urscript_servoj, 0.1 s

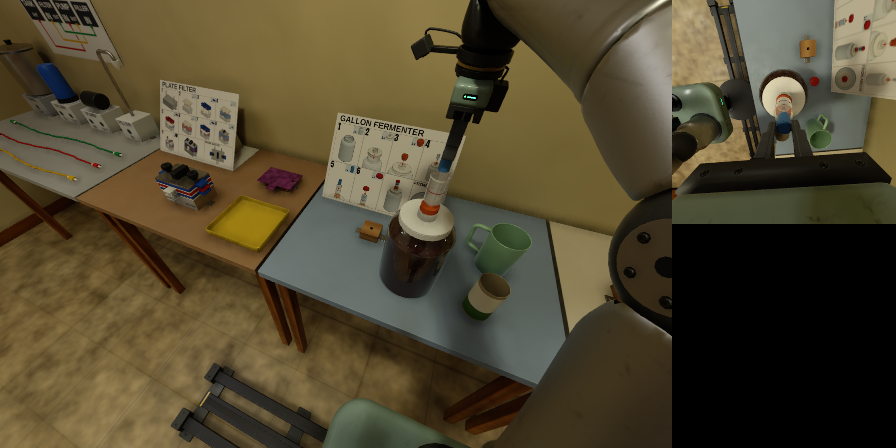R joints -16 10 5 74 -1 96 -68, 469 155 408, 0 0 -100, 100 -3 0, 20. Torso joints 396. Base. Camera 7 181 649, 64 27 -72, 39 -92 0
servoj([-0.2770, 0.1739, 0.0852, 1.2888, -0.0156, 1.6818, -1.1791])
rq_move(208)
set_torso([0.396])
set_base([0.000, 0.000, 0.0000])

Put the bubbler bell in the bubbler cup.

servoj([-0.2791, 0.1705, 0.0862, 1.3015, -0.0181, 1.6712, -1.1763])
rq_move(255)
